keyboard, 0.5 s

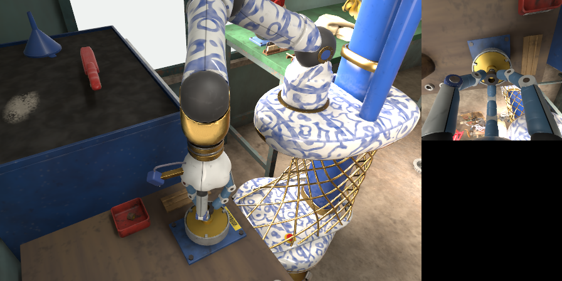R -9 477 371, 0 100 0, 16 0 99, 22, tips 0 -20 146, 16 9 147, -17 10 147. Camera 1366, 0 64 77, 100 0 0

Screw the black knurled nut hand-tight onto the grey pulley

> f7 w1 x15
